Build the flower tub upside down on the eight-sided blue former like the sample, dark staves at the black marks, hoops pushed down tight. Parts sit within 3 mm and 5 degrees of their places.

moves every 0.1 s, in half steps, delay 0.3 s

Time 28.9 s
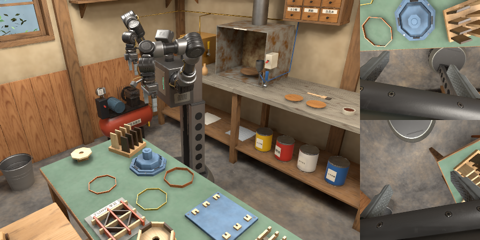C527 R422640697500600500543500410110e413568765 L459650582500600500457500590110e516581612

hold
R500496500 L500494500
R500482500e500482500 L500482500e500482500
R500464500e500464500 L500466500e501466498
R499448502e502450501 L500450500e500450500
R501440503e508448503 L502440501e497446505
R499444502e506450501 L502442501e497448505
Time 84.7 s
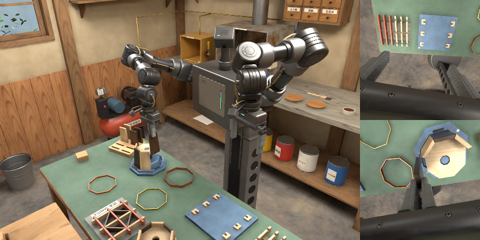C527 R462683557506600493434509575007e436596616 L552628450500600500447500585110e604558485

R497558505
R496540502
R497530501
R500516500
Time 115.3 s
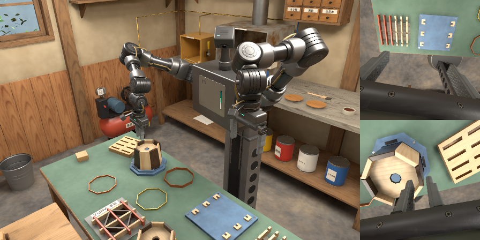C527 R442693579495600506434492575023e432594628 L552628450500600500447500585110e604558485

L511504497502502504500
L519508495503504507500
L525512494506504509500
L532520494505506510500
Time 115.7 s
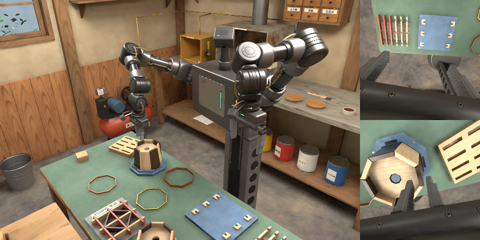C527 R442693579495600506434492575023e432594627 L552628450500600500447500585110e605558485

L536526494509508512500
L537534497509512515500e565542486
L538542500512514519500e569550484
L534552502512518522500
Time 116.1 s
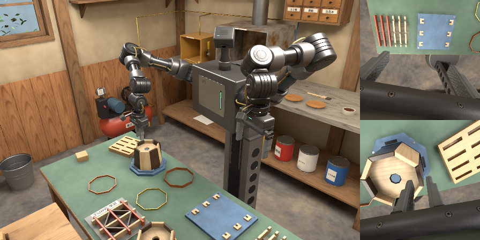C527 R442693579495600506434492575023e432594627 L558631448493600504451493587110e614564483

L528560508513522525500
L518568513512526526500
L505576519513528529500
L489580526513532532500
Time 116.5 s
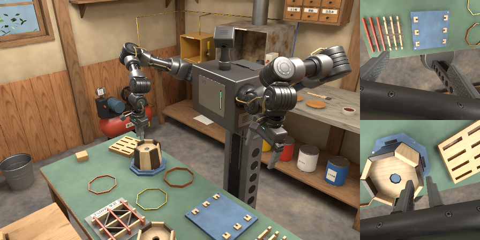C527 R442693579495600506434492575023e432594627 L564640449480597514463480591110e628575479

L473584533515534533500
L455586538514536534500e520628456
L438588547514536534500e499634452
L420584554515538533500e479634447
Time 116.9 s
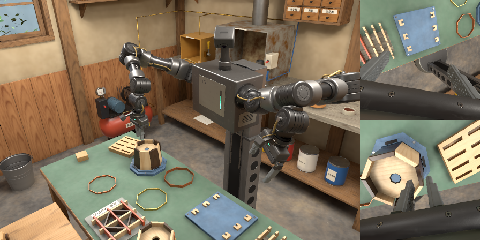C527 R442693579495600506434492575023e432594627 L564653452467591525483468593110e636590474

L403578565513540532500e454628446
L388570574511542528500
L377558584506544528500e409606446
L374546594504546524500e386586448
